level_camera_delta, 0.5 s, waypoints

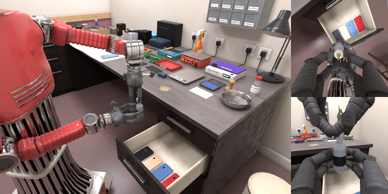R -29 525 724, 92 -2 40, 40 -2 -92, 25, tips 18 -19 146, 18 21 146, -18 20 145, -18 -20 145. L -49 454 719, -1 100 2, 13 2 -99, 16, tips 18 14 145, 18 -18 146, -18 -6 145, -18 4 146. Camera 874, 0 52 85, 100 0 0

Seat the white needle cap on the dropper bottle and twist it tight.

R500500500500500500485t500529485i500457474m500459476r500540478 L502510500501500499485t500472484i500541475m500538471r500461468
